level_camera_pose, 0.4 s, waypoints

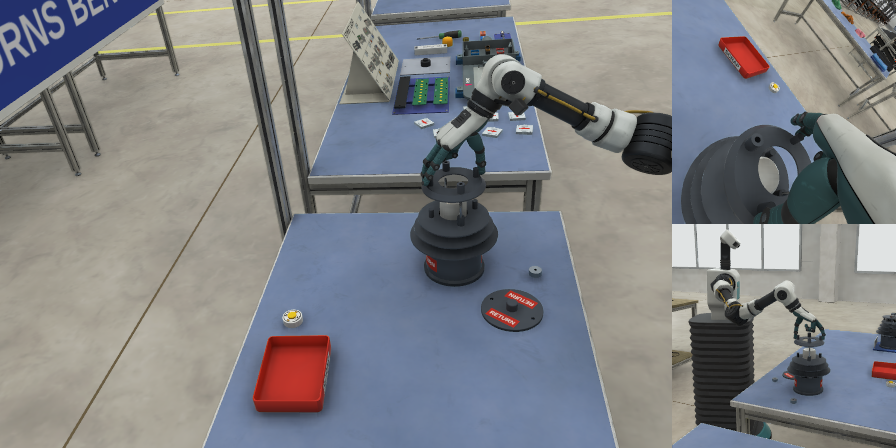R 182 670 1139, 0 100 0, -97 0 -26, 96, tips 17 -4 124, 23 125 114, 3 118 125, -10 40 67, -21 39 60. Base. Camera 923, -7 56 83, 99 12 0
R546668535500600500403500474096t500500500i500500500m500500500r500500500l500500500 B500500500

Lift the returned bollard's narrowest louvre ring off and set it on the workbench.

R546663531501600500404501473095t499504501m501486504r500500499l500500499
